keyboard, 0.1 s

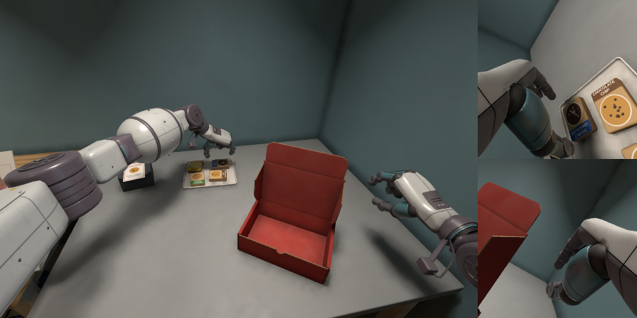R 369 403 439, -12 65 75, -12 -76 64, 15, tips 22 33 153, 23 83 155, 9 54 93. L -85 527 821, -9 92 39, -97 0 -23, 57, tips 21 -5 153, 21 -111 155, 8 -54 93. Base. Head 5 34. Camera 601, 0 56 83, 100 0 0

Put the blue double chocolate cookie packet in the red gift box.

R> x1 L> a1 f10 s2 i1 e1
